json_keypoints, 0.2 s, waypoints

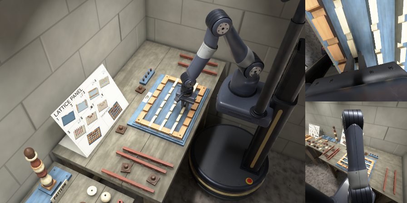R 327 215 40, 0 0 -100, 100 0 0, 13. Base. Camera 35 1237 1227, 30 -61 -73, -90 -43 -1
{"arm": {"points": [327.1, 215.5, 160.4, 310.8, 215.0, 40.3, 344.2, 215.0, 40.4]}, "base": [0.0, 0.0, 0.000]}

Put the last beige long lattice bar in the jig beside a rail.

{"arm": {"points": [327.2, 215.6, 154.1, 317.6, 215.9, 34.0, 338.0, 215.7, 34.2]}, "base": [-0.3, 0.2, -0.001]}
